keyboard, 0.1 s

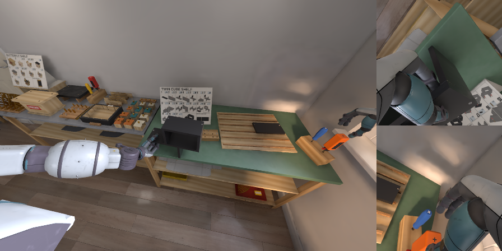R 840 477 455, 2 100 6, 27 -6 96, 65, tips 21 15 153, 30 101 154, 6 101 155. L -206 636 515, 42 0 91, 0 -100 0, 10, tips 19 -36 155, 30 -65 153, 6 -66 154. Base. Camera 756, 0 71 71, 100 0 0

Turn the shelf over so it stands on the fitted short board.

R> x1 L> d3 x10 B 0 3 0.0
